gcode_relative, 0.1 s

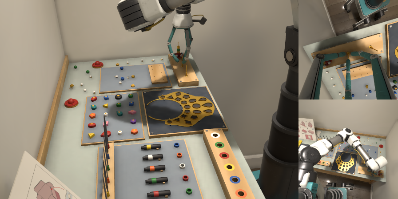R -429 -262 52, 3 -3 -100, 57 -82 4, 21, tips 0 -17 199, 15 8 200, -15 9 200. Base. Camera 787 -716 658, -83 21 -53, 27 96 -4

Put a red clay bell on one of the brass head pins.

G91 G1 X0.1 Y-0.2 Z6.6 A0.0 B0.0 C0.0 S21.3
